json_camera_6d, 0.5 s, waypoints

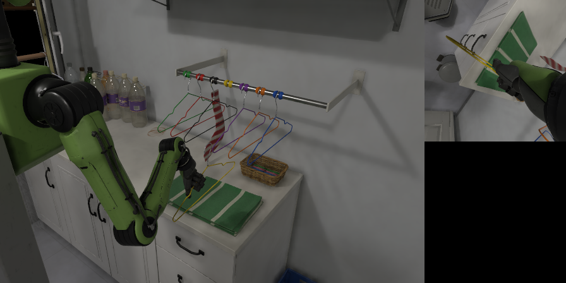R -14 179 1117, 79 61 9, -31 28 91, 0, tips 54 100 78, 23 46 56, 5 45 53, -12 42 47. Base. Camera 1733, 2 -89 -46
{"arm": {"position": [-0.014, 0.179, 1.117], "rotation": [-0.527, 0.747, -0.405, -0.310, 0.275, 0.910], "gripper": 0.000, "thumb": [0.054, 0.100, 0.078], "index": [0.023, 0.046, 0.056], "middle": [0.005, 0.045, 0.053], "ring": [-0.012, 0.042, 0.047]}, "base": [0.000, 0.000, 0.000]}

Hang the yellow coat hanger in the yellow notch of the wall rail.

{"arm": {"position": [-0.008, 0.098, 1.201], "rotation": [-0.501, 0.734, -0.458, -0.426, 0.251, 0.869], "gripper": 0.000, "thumb": [0.055, 0.100, 0.078], "index": [0.023, 0.049, 0.056], "middle": [0.005, 0.047, 0.053], "ring": [-0.013, 0.044, 0.047]}, "base": [0.000, 0.000, -0.001]}
